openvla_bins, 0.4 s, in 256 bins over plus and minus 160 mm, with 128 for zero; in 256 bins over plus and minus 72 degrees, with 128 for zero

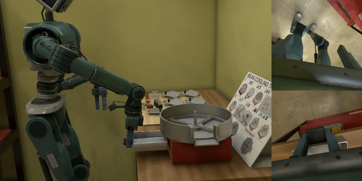R -28 206 1225, -13 96 23, -3 -24 97, 39. L -201 101 1772, 5 100 0, 44 -2 -90, 110. Base. Camera 549, -5 -97 -24

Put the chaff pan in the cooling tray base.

134 128 128 128 128 128 65 128 128 128 128 128 128 255 128 128 128
